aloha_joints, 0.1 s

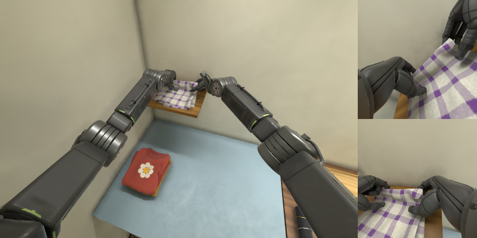R joints 67 7 -56 41 55 -32 60, 767 -2 371, 22 74 -64, 96 -29 -1, 31, tips 12 18 104, 18 61 105, 3 62 106, -11 61 103, -24 62 92. L joints 62 5 -33 43 25 -37 8, 792 97 365, 39 -9 -92, -89 21 -40, 18, tips 13 -18 105, 13 -60 106, 5 -36 62, -8 -34 55, -18 -33 49. Torso joints 939. Base. Camera 137 8 810, 69 6 -72, 9 -100 0
[1.078, 0.087, -0.580, 0.744, 0.431, -0.650, 0.132, 0.22, 0.013, -0.018, 0.105, 0.013, -0.060, 0.106, 0.005, -0.036, 0.062, -0.008, -0.034, 0.055, -0.018, -0.033, 0.049, 1.161, 0.118, -0.972, 0.717, 0.963, -0.556, 1.039, 0.38, 0.012, 0.018, 0.104, 0.018, 0.061, 0.105, 0.003, 0.062, 0.106, -0.011, 0.061, 0.103, -0.024, 0.062, 0.092, 0.939, 0.000, 0.000, 0.000]

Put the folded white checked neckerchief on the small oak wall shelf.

[1.079, 0.083, -0.578, 0.729, 0.429, -0.615, 0.129, 0.24, 0.013, -0.017, 0.105, 0.012, -0.062, 0.106, 0.005, -0.036, 0.062, -0.008, -0.034, 0.055, -0.018, -0.033, 0.050, 1.164, 0.110, -0.972, 0.697, 0.963, -0.532, 1.018, 0.42, 0.012, 0.016, 0.104, 0.018, 0.063, 0.105, 0.003, 0.062, 0.106, -0.011, 0.063, 0.102, -0.023, 0.065, 0.092, 0.939, 0.000, 0.000, 0.000]
